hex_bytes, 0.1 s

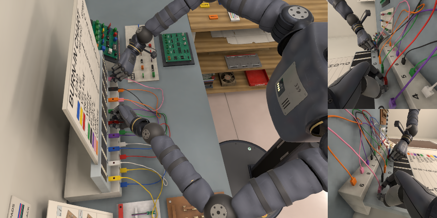R -199 865 694, -80 56 -18, 16 -9 -98, 0, tips 15 37 124, 17 59 126, 7 45 63, -10 43 56, -22 42 51. L -178 864 478, -82 57 0, 7 10 -99, 2, tips 16 -34 125, 17 -56 126, 7 -45 63, -10 -43 56, -22 -42 51. Base. Camera 992, 2 85 53, 100 -2 0

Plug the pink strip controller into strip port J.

81B8077C5800800800FFF7E77598337F389983380080080080080080080080080081D7F27C380A808804FFF7E78B38337E675A840800800800800800800800800800800800800
